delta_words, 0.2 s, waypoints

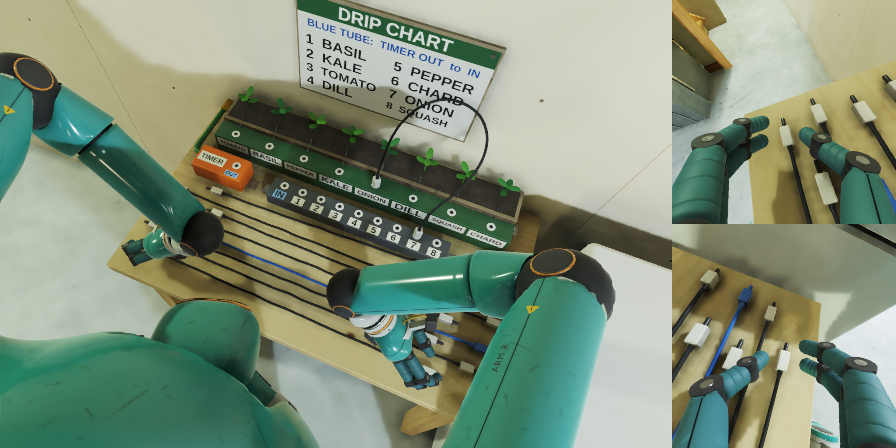R 192 808 159, 63 71 -30, -13 -29 -95, 33, tips 0 -25 146, 12 24 146, -12 25 147. L -347 808 391, -65 71 28, 61 28 74, 33, tips 0 25 145, 12 -24 147, -12 -25 146. Base. Camera 1567, 3 88 48, 100 -3 0

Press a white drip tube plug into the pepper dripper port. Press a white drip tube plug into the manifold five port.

R left 1 down 11 near 2 ccw 1 close 9t500505500i500496500m500496500 L down 11 tipaway 0 close 8t500496500i500504500m500504500 B500500500
